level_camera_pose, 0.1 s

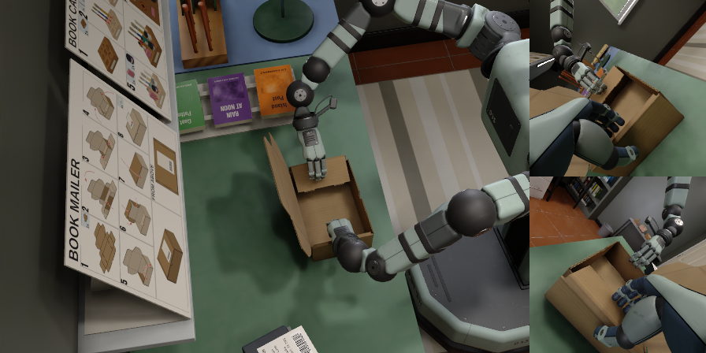R 31 1579 1073, 3 99 -14, 21 -14 -97, 42, tips 13 11 104, 17 66 105, 4 66 104, -11 63 102. L 83 1577 854, -3 99 15, 21 15 -96, 33, tips 12 -17 104, 17 -63 105, 3 -62 105, -11 -62 102. Base. Camera 1653, -6 83 55, 100 7 0
R508895518503599486521486403042t500500500i500500500m500500500r500500500 L521894464497599515521515404033t500500500i500500500m500500500r500500500 B500500500

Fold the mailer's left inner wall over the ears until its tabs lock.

R508890522504599484521483404017t501524495i500490499m500495499r500497500 L523891460496598518521518404033i499499499
